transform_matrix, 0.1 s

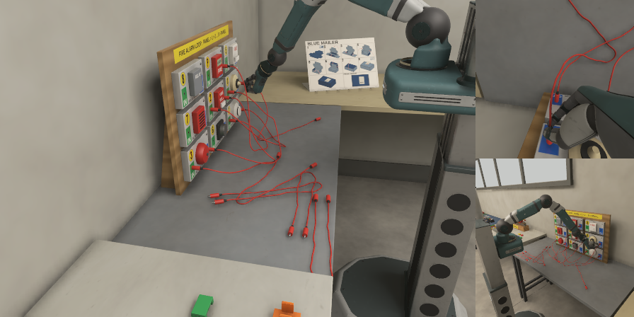R 728 -283 1000, 87 -48 -14, -5 21 -98, 0, tips 16 39 123, 17 56 125, 6 44 69. Base. Camera 155 1236 1442, 34 -83 -45, -93 -36 -4
matrix: -0.497 -0.049 0.866 0.728 -0.854 0.207 -0.478 -0.283 -0.155 -0.977 -0.145 1.000; gripper: 0.000; thumb: 0.016 0.039 0.123; index: 0.017 0.056 0.125; middle: 0.006 0.044 0.069
base: 0.000 0.000 0.000

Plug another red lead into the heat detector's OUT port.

matrix: -0.496 -0.049 0.867 0.733 -0.854 0.206 -0.477 -0.281 -0.155 -0.977 -0.144 1.003; thumb: 0.017 0.051 0.119; index: 0.019 0.044 0.120; middle: 0.006 0.044 0.066
